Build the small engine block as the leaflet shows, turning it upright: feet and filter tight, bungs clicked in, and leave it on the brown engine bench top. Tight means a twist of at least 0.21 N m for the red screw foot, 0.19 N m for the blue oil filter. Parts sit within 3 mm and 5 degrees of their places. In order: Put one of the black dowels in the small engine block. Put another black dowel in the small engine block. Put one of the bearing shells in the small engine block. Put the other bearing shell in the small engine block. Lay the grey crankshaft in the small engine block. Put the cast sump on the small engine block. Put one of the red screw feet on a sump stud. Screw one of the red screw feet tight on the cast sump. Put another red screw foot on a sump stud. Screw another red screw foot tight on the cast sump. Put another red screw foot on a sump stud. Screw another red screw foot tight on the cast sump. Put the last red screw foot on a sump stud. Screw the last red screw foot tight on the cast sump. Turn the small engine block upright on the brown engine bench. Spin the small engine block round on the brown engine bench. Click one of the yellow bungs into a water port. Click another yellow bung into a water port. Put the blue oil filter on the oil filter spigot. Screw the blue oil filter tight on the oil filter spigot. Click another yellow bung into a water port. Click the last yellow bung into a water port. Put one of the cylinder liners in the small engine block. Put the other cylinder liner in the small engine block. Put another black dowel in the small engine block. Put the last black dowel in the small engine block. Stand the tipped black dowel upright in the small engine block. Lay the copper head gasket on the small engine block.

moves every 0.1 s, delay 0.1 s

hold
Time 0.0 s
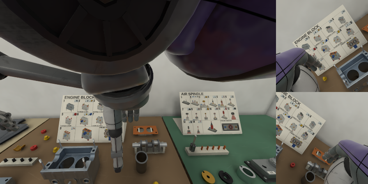C520 R490536290500600500500500600096t515488623i521606624m504606625r487607622e564491281 L405545291500600500500500400096t515512623i521394624m504394625r487393622e372548224 E500520

E500502
E500506
E500508
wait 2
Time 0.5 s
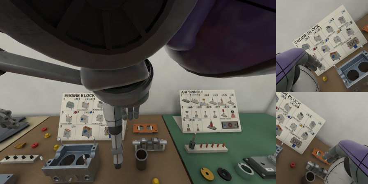C521 R490536290500600500500500600096t515488623i521606624m504606625r487607622e564490282 L405544291500600500500500400096t515512623i521394624m504394625r487393622e372548224 E500521

hold
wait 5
R499501498499500501500
R497504495496501503500
R496506492492502506500e503502500
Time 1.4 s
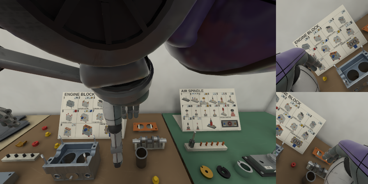C522 R489536290499600499500501600096t515488623i521606624m504606625r487607622e564490282 L405544291500600500500500400096t515512623i521394624m504394625r487393622e372548224 E500522

R494508489489503508500e505500498
R492509484486505510500e506501499
R489509479482507512500e506503500
R487508476479509514500e508504500
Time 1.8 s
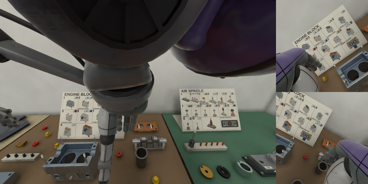C522 R486540283486597482505519598096t515488623i521606624m504606625r487607622e566491282 L405544291500600500500500400096t515512623i521394624m504394625r487393622e372548224 E500522

R485506472475512516500e510505500
R483501469471515518500e512505500
R480495467467518519500e513506500
R479487468463521519500e514507499
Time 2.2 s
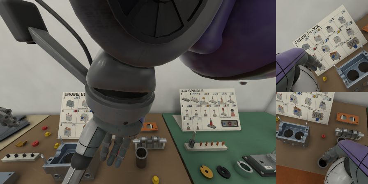C522 R476540268453573450514562577096t515488623i521606624m504606625r487607622e570493282 L405544291500600500500500400096t515512623i521394624m504394625r487393622e372548224 E500522

R477479471458525519500e515508499
R476470479455528519500e515508499
R476463487452531518500e516509499
R478457499448534516500e516510498
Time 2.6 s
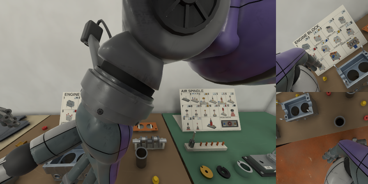C522 R465526258417519447511598517096t515488623i521606624m504606625r487607622e576496281 L405544291500600500500500400096t515512623i521394624m504394625r487393622e372548224 E500522

R481453513443537515500e517510497
R485454529440538513500e517510497
R491459543437539512500e516509496
R497468556434539512500e515509496
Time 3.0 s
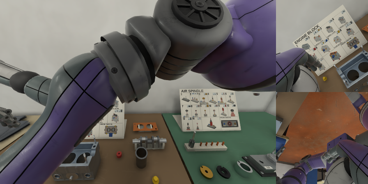C522 R458507268402479495485583446096t515488623i521606624m504606625r487607622e581499280 L405544291500600500500500400096t515512623i521394624m504394625r487393622e372548224 E500522

R505478565432540512500e514508495
R514492568433539511500
R522503569433539512500
R529515566434539514500e510502494
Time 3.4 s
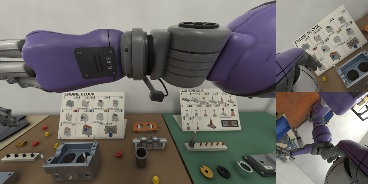C522 R463501301429503570430493429096t515488623i521606624m504606625r487607622e588501277 L405544291500600500500500400096t515512623i521394624m504394625r487393622e372548224 E500522

R535525560436540517500e509499493
R542532552439542519500e508500493
R547538543443542519500e508500493
R551541534448544520500e506499494
